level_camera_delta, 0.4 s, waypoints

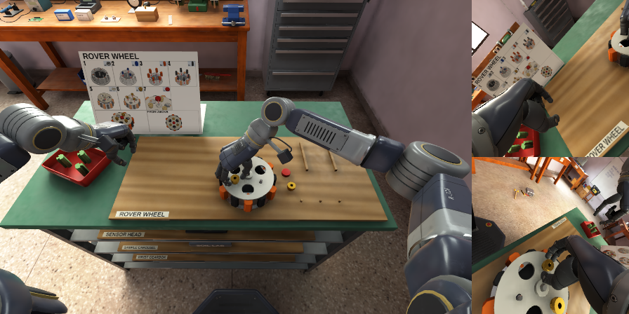R -1 541 342, 0 100 0, -94 0 -33, 29, tips 16 25 124, 24 69 125, 6 69 125, -10 40 65, -22 40 59. L -295 464 366, 0 100 0, -26 0 -96, 17, tips 15 -25 124, 15 -69 126, 6 -43 74, -10 -40 66, -21 -39 59. Base. Head 0 52. Camera 638, 0 79 61, 100 0 0

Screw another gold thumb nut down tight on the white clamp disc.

R499500500500393500492t499504500i500496500m500495500r500500501l501499501 L499501500500500500501t500500500i500500500m500500500r500500500l500500501 B500500500 E500500
